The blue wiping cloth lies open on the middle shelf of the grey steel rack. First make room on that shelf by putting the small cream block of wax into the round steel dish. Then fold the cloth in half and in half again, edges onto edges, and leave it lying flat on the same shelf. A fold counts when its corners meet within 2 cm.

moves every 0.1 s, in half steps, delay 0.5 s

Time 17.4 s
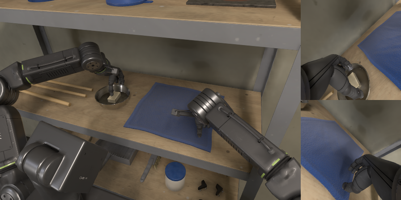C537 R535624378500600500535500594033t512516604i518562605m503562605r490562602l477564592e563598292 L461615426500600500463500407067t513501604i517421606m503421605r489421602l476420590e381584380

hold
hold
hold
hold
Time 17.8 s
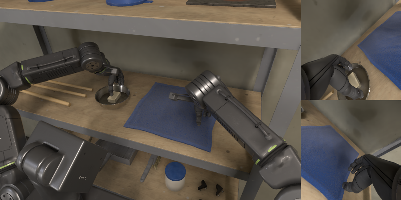C537 R534616379500600500540501592032t513517604i518562605m503562605r490562602l477564592e559592293 L461615426500600500463500407067t513501604i517421606m503421605r489421602l476420590e381584380

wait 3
R510502517500502496500 L512502512501502498500t500494500i500504500m500506500r500505500l501505502
R522506540497502492500 L530506526500502496500t500489500i500510500m500511500r500511500l501510502
R538512572494504489500 L552512545498502495500t500488500i500510500m500512500r500512500l500511501
R551516593493506486500e475482576 L572516560497502492500t500489500i501510500m500512500r500512500l500511500
R560518607492508483500e469482589 L584518568497502492500t500495500m500505500r500505500l500504500
R564520612493510482500e465486598 L589518570498504490500t500497500i500505500m500504500r500504500l500503500
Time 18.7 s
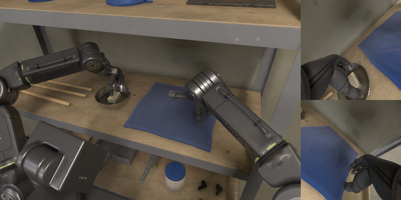C537 R534615380500600500540500592032t513517604i518562605m503562605r490562602l477564592e558592293 L461615426500600500463500407067t513501604i517421606m503421605r489421602l476420590e381584380

R564520613493510482500e462494606 L589518570498504490500t500497500i500504500
R565520616493510482500e459504613 L588520572498504490500
R563520615493510482500e455512618 L590520573498502490500t501486497i500508498m500505499
R563520615493508482500e450522622 L590520573499502488500t500497500i500502500m500501500
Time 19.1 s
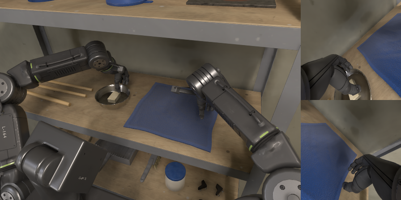C537 R540617390505600496542501591032t513517604i518562605m503562605r490562602l477564592e555589304 L469617434503600498462499407040t513487605i518434606m503436605r489435602l477434592e391586385

R559518605493508482500 L583518565499502488500t500502500i500498500m500499500
R551516593495506482500 L573516558500502491500
R540512572498506486500 L557512545499502493500i500498500
R530508555499504488500 L543508532
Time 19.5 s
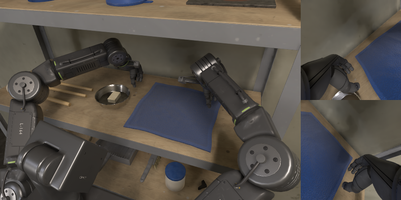C537 R551620408514599491547502588032t513517604i518562605m503562605r490562602l477564592e549589320 L483620445507600496460499408033t513484605i518439606m503438605r489437602l477436592e407591391

R518504534 L527504518
hold
L504500502501500498500
L498500499
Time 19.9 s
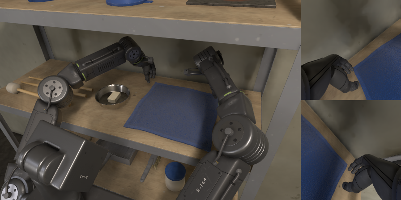C537 R560623424522597485551502586032t513517604i518562605m503562605r490562602l477564592e542593337 L496623455512599494459499409031t513482604i518438605m503438605r489437602l477436592e424599394

hold
hold
hold
hold
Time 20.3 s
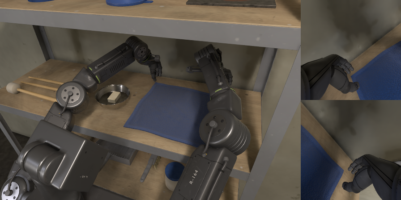C537 R564624430525596484552500585032t513517604i518562605m503562605r490562602l477564592e539596342 L501624459513599494459499409032t513483604i518438605m503438605r489437602l477436592e431603393

hold
R499498497 L495500496
hold
hold
L497498497
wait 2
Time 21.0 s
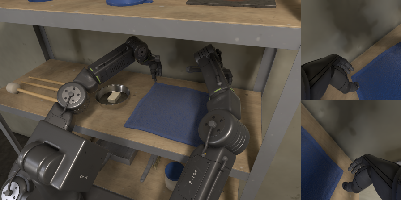C537 R564624430525596485552500585032t513517604i518562605m503562605r490562602l477564592e539596342 L501624459513599494459500409032t513483604i518438605m503438605r489437602l477436592e430603394

R504522506504500506500 L502522505501500503500
R509544515506502511500 L505544513503500503500
R514564522508502517500 L510564522504502506500
R515570524510502517500 L512570523504502506500
R513558521509502515500 L509558519
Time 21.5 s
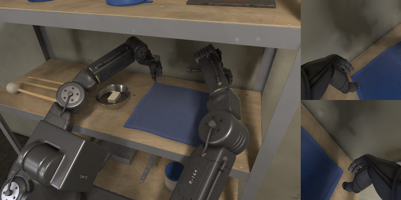C537 R564624430525596485552500585032t513517604i518562605m503562605r490562602l477564592e539596342 L501624459513599494459500409032t513483604i518438605m503438605r489437602l477436592e430603394

R507542514509502510500 L506542511503500503500
Re504512506 L500524504501500503500
hold
hold
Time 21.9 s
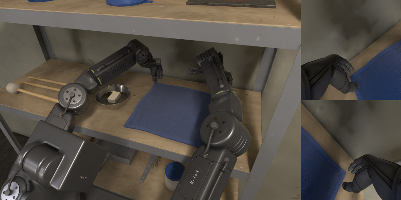C537 R565630433519597487553501585032t513517604i518562605m503562605r490562602l477564592e542601344 L502630461511599495458500409032t513483604i518438605m503438605r489437602l477436592e432607395

hold
Lt499500501
R500506500 Lt498500501
Rt501502500i500498500m501497500r500497500l500498500 Lt499498500i500503500m500502500r500503500l500503500
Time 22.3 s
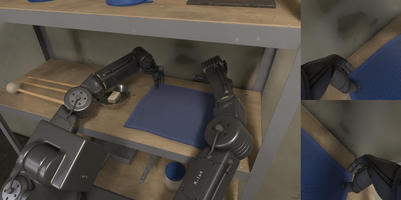C537 R566636435514599491554500584032t512517604i518562605m503562605r490562602l477564592e544603344 L503636463509599496458500409032t513483604i518438605m503438605r489437602l477436592e434610396

R499506497t501504500i500496500m501495500r500495500l500495500 L498506499t499495500i500505500m500504500r500506500l500505500
R497506497m500495500r500495500 L497506497i500505500m500504500l500505500
R496506494t501504500i500496500m500495500r500495500l500495500 L496506494i500505500m500504500r500506500l500505500
R494506493t501504500i500496500m500495500r500495500l500495500 L495506491t499495500i500505500m500504500r500506500l500505500
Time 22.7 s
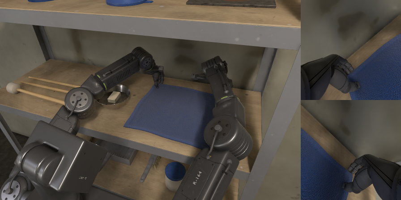C537 R566636435513599491554500584032t512517604i518561605m503562605r490562602l477564592e543603344 L503636463509600496458500409032t514482605i518438605m503438605r489437602l477436592e434610396

R495506491t501504500i500495500m500495500r500494500l500495500 L495506491t499495500i500505500m500504501r500506500l500505500e482488501
R495506491t501504500i500495500m500495500r500494500l500495500 L495506491t499496500i500505500m500504501r500506500l500505500e485488500
R495506491t501504501i500494500m500495500r500494500l500495500 L495506491t499496500i500506500m500505500r500506500l500505500
R495506491i500494500m500494500r500494500l500495500 L495506491t499495500i500506500m500506500r500506500l500505500
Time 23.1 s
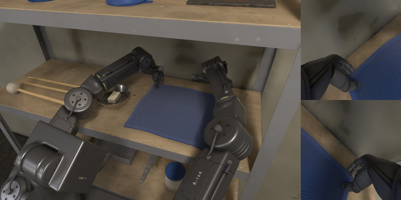C537 R566636435513599491554500584025t512519604i518558605m503556605r490556602l477559592e544603344 L503636463509599496458500409024t514480605i518444605m504443605r489444602l477442592e433610396

R493506490t501504500i500493499m500494499r500494500l500494500 L495506491t499496500i500506500m500505500r500506500l500505500
R494508489t501505500i500493500m500494500r500494500l500494500 L495506491t499496500i500507500m500505500r500506499l500505500
R494506489t501505500i500494500m500495500r500494500l500494500 L495506491t499496500i500507499m500506500r500506499l500505500
Rt501504500i500493499m500494499r500495499l500494500 L496508489t499495500i499508498r500505500l501505500
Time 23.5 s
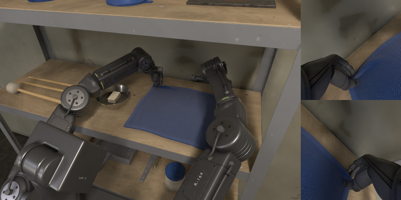C537 R565636434514599492554500584016t512524604i518555606m503550606r490549602l477552592e545602342 L502636462509600496458500409013t514474604i518450606m504448605r489451603l477448592e431608396

R495508491t501506500i500490498m500493499l501495500 Lt499499500i499503499m500507499l501506500
R497506492t501505500i500490498 L497506492i499503499m500507499
R493494486496500498500t501502499i499490497m500497498r500499500 L494494489499500502500t499496499i500505499m500503499
R488478477494500493500t501505498i499495498m501495497 L491478481500502504500t501479493i499513495m501506497
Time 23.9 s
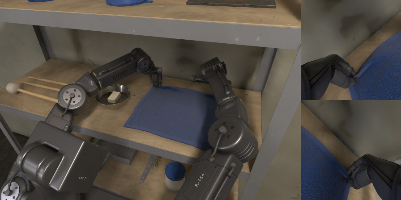C537 R565636433514599492554499584006t512529605i518551607m503545606r489542603l476545592e545601341 L502636460509600496458500409005t514471605i518454607m504453606r489459602l476454592e428606396

R482454461490500487500t503522492i498488495m501490495e487464479 L487454466503502508500t503464482i498521490m501510494
R476432450490500483500t505537482i498481491m502486493e481454474 L481434454505504509500t506457472i496527485m501513491
R478440455491500485500t508544472i497475487m503483491 L483440460
R484462471i497475486 L487462475502502505500m501513492
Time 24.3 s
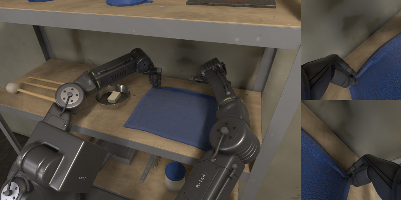C537 R564636431514599492554500584002t512529605i519545606m503543608r489538602l477540592e546600340 L501636459509600496458500409004t514472605i518456606m503457607r489462603l477460592e427605396

Ri498475486
Rt507542472m503483490
Ri497475486 Lt505458472i496528484
hold
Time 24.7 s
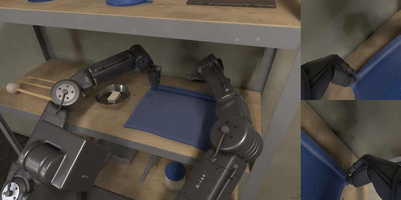C537 R561628425521597487553500585000t512531605i517544606m502543607r489538602l477540592e544594335 L499628454505600498457500410000t514469605i518455606m503456606r489462602l477460592e424599394

hold
hold
hold
R487472475498498495500 L490474478501502503500
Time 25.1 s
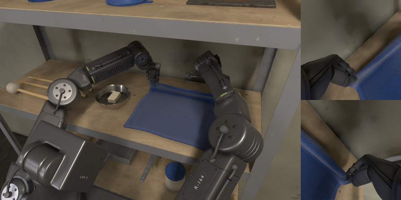C537 R561627424522596486554500584000t512532605i518544606m502543608r489538602l477540592e543593335 L499627453503600498456500410000t514469605i518455606m502457606r489462602l477460592e424599393

R474444449493498490500 L481448454504506506500
R462424422494496489500e494452445 L473432433504508506500e461450474
R458420407493496490500e488442429 L467432422505510504500e451446472
R455430399497494497500e494446414 L463446416501512503500e441450474
R455444395499490502500e505458404 L461462415499512502500
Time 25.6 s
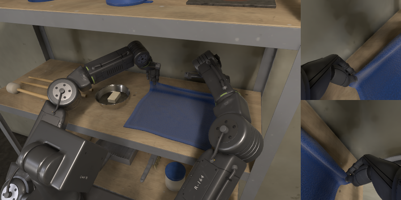C537 R561626424523596485553500585000t512532605i518544606m503543608r489538602l477540592e543593335 L499626453503600498456499410000t514468605i518455606m502457606r489462602l477460592e424598393

R453464388502488510500e528478392 L458482407499514502500
R453484383506484516500e545498384 L457500400500516500500
R454512381509482524500 L456522397500516500500
R456536387511480529500 L454542397498516499500
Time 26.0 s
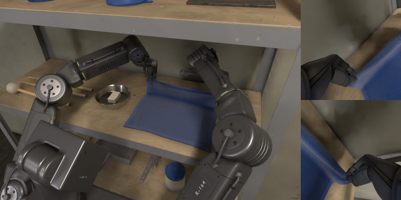C537 R555615411528595484551499586000t512532605i518544606m503543608r489538602l477540592e542585324 L494616442500600500452501412000t515468605i518455606m502457606r489462602l477460592e416590388

R462562398510480531500 L457558400497516501500
R466580413510480531500i497474486 L459568405497516501500e431500489
R472586429509484528500e573590434 L463566416497514501500
R477580444507486523500e567592453 L468560429497510501500
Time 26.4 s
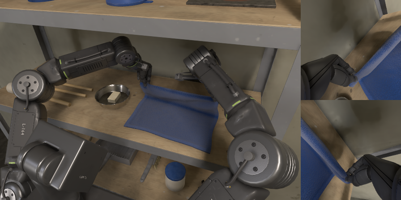C537 R548611394523597489545500590000t512533605i518544606m503543608r489538602l477540592e548582306 L488615428500600501445501416000t515468605i518455606m502457606r489462602l477460592e403584385

R482564457505490518500e554582471 L474548445497508501500m502513493
R487548470502492514500e539564482 L481536459497506501500
R491530481 L487522475
hold
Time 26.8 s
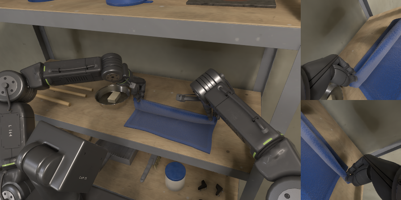C537 R542622380509600497535500594000t512533605i518544606m503543608r489538602l477540592e560593291 L482624413500600501438501421000t515468605i518455606m502457605r489462602l477460592e392584383

hold
hold
hold
hold
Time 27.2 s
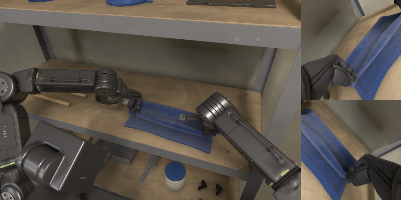C537 R540631375501600500530500595000t512533605i518544606m503543608r489538602l477540592e567604287 L479631406500600500436500423000t515468605i518455606m503458606r489462602l477460592e387584382

hold
hold
L498498499
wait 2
Rt506538476i497477488m502486491r500502501l499502500 L498498499t503462477i496525487m501510494r500498500l499498500
Rt503519490i499495497m501499495r500508501l497511501 Lt500480490i498510495m501499497r500493500l497490501
Rt501494499i499510500m501514498r499519501l498520501 Lt498504499i499491500m499485500r499481500l499481501
Rt500484500i499516499m501517498r500518500l500519500 Lt497514500i499487499m499483500r499481500l500482500
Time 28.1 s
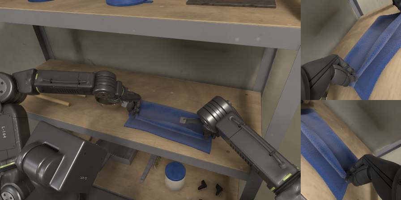C537 R539631374500600499530501595000t512533605i518544606m503543608r489538602l477540592e567605287 L478631405500600500435500424000t515468605i518455606m503458606r489462602l477460592e387584382

Rt500480501i499516498m501515499l502511499 Lt497518500i500485498m498485500r501486500l502488499
Rt499486501i500510499r501508499l501506499 Lt498513501i500490499m499492500r501493500l501494499
Rt500495500i500503500m500503500l501503499 Lt499504500i500497500m499498500
Rt500501500m499500500 Lm500501500
Rt500501500i500499500
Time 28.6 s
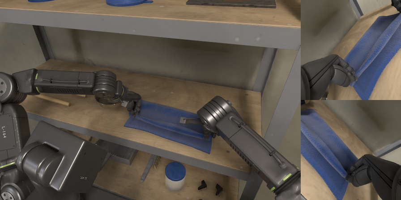C537 R539631374500600499530501595006t513532603i518551606m503551606r489551603l475554593e567605287 L478631405500600500435499424007t515468604i518449606m504448605r489450603l475447593e387584382

Rt500501500m500499500 Li500501500
hold
hold
R497498497 L497500497501502498500
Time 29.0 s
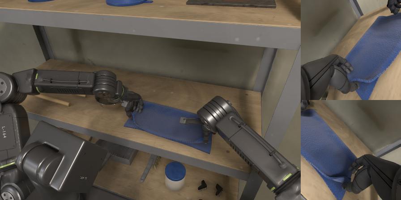C537 R539631374500600499530501595034t513516604i517563605m504563605r490561602l476563592e567605287 L478631405500600500435499424033t512483604i518438605m503438605r490439603l476438592e387584382

R495498491 L495500491501504498500
R490498483502498501500 L490498483501510498500
R486498472502494501500 L485498474501518498500
R483498464500488500500 L482494466502526496500
R478496455500482500500 L480490461502534496500
R475490452503478499500 L482478466500540496500
R475480447510476498500e515546472 L486464476501544494500
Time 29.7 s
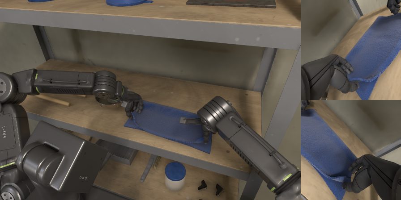C537 R539631374500600499530501595032t513517604i517562605m504562605r490562602l477563592e567606286 L478631405500600500435500424031t512482604i518439606m503439605r490439603l476438592e386584382

R481476450517474497500e517558466 L490454487501548494500
R492482453525472498500e519578462 L495452496501548494500
R502488455529472500500e519594458 L498458504501548494500
R509494456530472500500e515604452 L501468512501548494500
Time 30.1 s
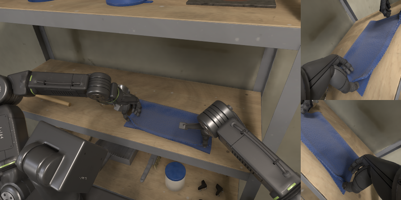C537 R537631368500600500524500597032t513517604i517562605m504562605r490562602l477563592e569610282 L476630400502600501425502434031t512482604i518439606m503439605r490439603l476438592e381587383

R513496456533472499500 L505478519501548494500
R515498452537474501500 L507486525501548494500
R520498445539478500500e487622440 L508492527501548494500
R526500437540482503500e473630431 L509498530502548495500
